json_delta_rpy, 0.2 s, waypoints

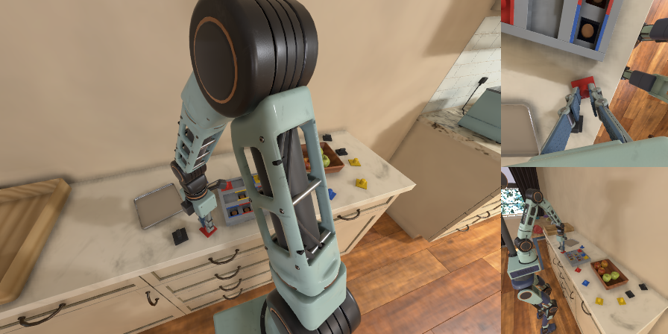R 376 154 35, 0 0 -100, -85 -52 0, 19. Base. Camera -1 110 636, 70 -22 -68, -30 -95 0

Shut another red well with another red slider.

{"arm": {"position": {"x": 0.0, "y": 0.0, "z": 3.5}, "grip": 0.07}, "base": {"forward": -0.1, "left": -0.2, "turn_left": 0.0}}
